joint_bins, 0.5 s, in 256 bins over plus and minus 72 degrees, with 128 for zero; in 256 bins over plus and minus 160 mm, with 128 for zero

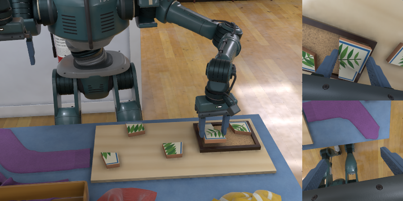R joints 118 56 -91 116 -65 103 -117, 366 -226 270, 0 0 -100, 0 -100 0, 110. L joints 67 52 -64 83 75 -96 28, 517 339 59, 0 0 -100, 0 -100 0, 58. Torso joints 376. Base. Camera 1341 16 738, -83 14 -55, 17 99 -1

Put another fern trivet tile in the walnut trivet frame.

128 128 128 128 128 128 128 255 126 129 128 130 127 130 130 107 128 128 128 128
